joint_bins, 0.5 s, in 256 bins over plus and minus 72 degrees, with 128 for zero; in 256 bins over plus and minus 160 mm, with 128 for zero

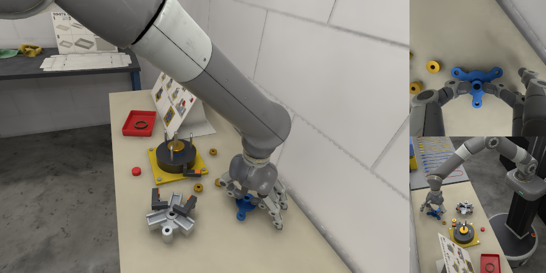R joints 13 47 -7 85 1 49 26, 700 -187 26, 15 3 -99, 40 -92 3, 19, tips 0 -24 158, 30 95 176, 0 18 159, -30 95 176. Torso joints 756. Camera 337 -386 523, 54 59 -60, 77 -64 7

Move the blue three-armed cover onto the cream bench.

126 129 127 128 128 126 131 29 128 121 131 128 128 128 128 138 133 128 128 128 128
